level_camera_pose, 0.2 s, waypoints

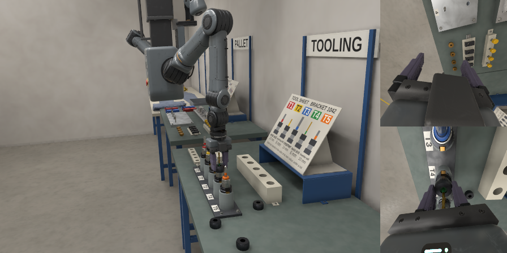R 97 479 1186, 0 100 0, 95 0 31, 41. L -156 337 2256, 0 100 0, 97 0 -24, 94. Base. Camera 1446, -1 25 97, 100 5 0
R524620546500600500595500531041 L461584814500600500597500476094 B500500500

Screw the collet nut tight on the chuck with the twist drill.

R524620546500600500596500471031
